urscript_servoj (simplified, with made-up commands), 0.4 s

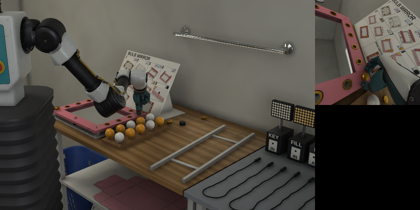R joints 10 34 86 35 -59 -2, 496 -446 59, 0 0 -100, 100 0 0, 35, tips 15 22 125, 23 71 126, 6 72 125, -10 41 66, -22 39 60. Torso joints 399. Base. Camera -1443 -607 779, 94 3 -34, 3 -100 -1
servoj([0.1817, 0.5962, 1.5082, 0.6061, -1.0381, -0.0365])
rq_move(162)
set_thumb([0.015, 0.022, 0.125])
set_index([0.023, 0.071, 0.126])
set_middle([0.006, 0.072, 0.125])
set_ring([-0.010, 0.041, 0.066])
set_little([-0.022, 0.039, 0.060])
set_torso([0.399])
set_base([0.000, 0.000, 0.0000])

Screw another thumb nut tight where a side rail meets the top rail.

servoj([0.1756, 0.5970, 1.5174, 0.6048, -1.0485, -0.0304])
rq_move(195)
set_thumb([0.015, 0.028, 0.125])
set_index([0.023, 0.065, 0.126])
set_middle([0.006, 0.067, 0.126])
set_little([-0.021, 0.039, 0.059])
set_base([0.000, 0.000, 0.0003])
